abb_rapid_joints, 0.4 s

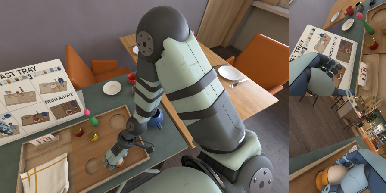R joints 134 -10 17 138 -38 7 -92, 248 26 51, 1 11 -99, -27 96 11, 39, tips 13 11 105, 17 61 105, 3 63 105, -11 56 102. L joints 154 80 46 114 65 -20 -89, 434 332 201, 1 -1 -100, -77 64 -1, 46, tips 13 -10 104, 18 -68 106, 4 -69 105, -11 -69 102. Torso joints 679. Base. Head -26 53. Camera 120 -30 603, 54 -27 -80, -44 -90 0
T_ROB_R: MoveAbsJ [133.9,-9.7,16.9,137.6,-37.7,7.1,-91.8], vmax, fine, tool0;
T_ROB_R: g_MoveTo 38.5;
T_ROB_R: Set_thumb [12.8,10.9,104.6];
T_ROB_R: Set_index [17.4,61.2,105.4];
T_ROB_R: Set_middle [2.9,62.8,105.3];
T_ROB_R: Set_ring [-10.9,56.3,101.6];
T_ROB_L: MoveAbsJ [154.0,79.6,46.4,113.6,65.1,-20.2,-89.3], vmax, fine, tool0;
T_ROB_L: g_MoveTo 45.9;
T_ROB_L: Set_thumb [12.6,-10.0,104.4];
T_ROB_L: Set_index [18.0,-68.4,105.5];
T_ROB_L: Set_middle [3.5,-68.6,105.4];
T_ROB_L: Set_ring [-10.8,-69.3,102.4];
Set_torso [678.5];
Set_base [0.0,0.0,0.0];
Set_head [-26.2,53.0];

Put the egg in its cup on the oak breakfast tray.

T_ROB_R: MoveAbsJ [133.6,-9.7,16.8,137.4,-37.7,7.1,-91.8], vmax, fine, tool0;
T_ROB_R: g_MoveTo 40.4;
T_ROB_R: Set_thumb [12.8,9.9,104.6];
T_ROB_R: Set_index [17.5,62.4,105.5];
T_ROB_R: Set_middle [2.9,63.9,105.3];
T_ROB_R: Set_ring [-11.0,57.4,101.6];
T_ROB_L: Set_thumb [12.7,-9.6,104.4];
T_ROB_L: Set_index [17.9,-68.2,105.5];
T_ROB_L: Set_ring [-10.7,-69.5,102.4];
Set_base [0.0,0.1,0.0];
